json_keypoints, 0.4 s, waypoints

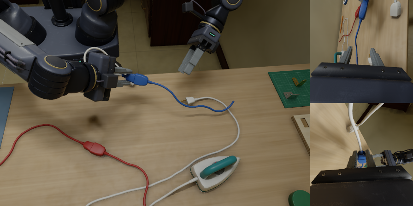R 428 256 894, -42 66 -62, -64 26 72, 22. L 418 427 898, 62 -56 -55, -67 -1 -74, 50. Camera 816 260 1400, -50 11 -86, 13 99 5
{"right": {"points": [478.9, 176.0, 968.2, 441.9, 250.2, 878.8, 414.8, 261.3, 909.3]}, "left": {"points": [343.7, 494.5, 964.3, 394.5, 427.0, 872.2, 441.5, 427.8, 924.2]}}

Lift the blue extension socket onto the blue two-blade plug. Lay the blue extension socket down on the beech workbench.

{"right": {"points": [460.8, 169.3, 982.7, 443.7, 239.1, 886.1, 427.1, 246.4, 896.5]}, "left": {"points": [373.0, 506.9, 982.0, 401.1, 444.2, 877.5, 460.2, 447.2, 915.1]}}
